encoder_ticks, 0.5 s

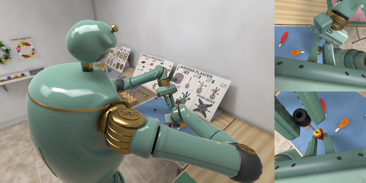R joints 82 53 -95 123 -138 53 10, 461 -112 101, 35 49 -80, 82 -57 1, 19. L joints 65 6 -49 88 111 -103 -8, 466 -101 202, -18 -67 -72, -97 26 0, 14. Torso joints 295. Base. Camera -70 -494 688, 52 68 -51, 79 -61 -2
2979,2654,962,3451,474,2647,2165,19,2784,2112,1489,3046,3315,874,1960,14,295,0,0,2048

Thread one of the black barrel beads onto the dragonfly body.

2979,2654,962,3451,475,2647,2164,1,2775,2108,1489,3043,3298,882,1945,0,295,0,0,2048
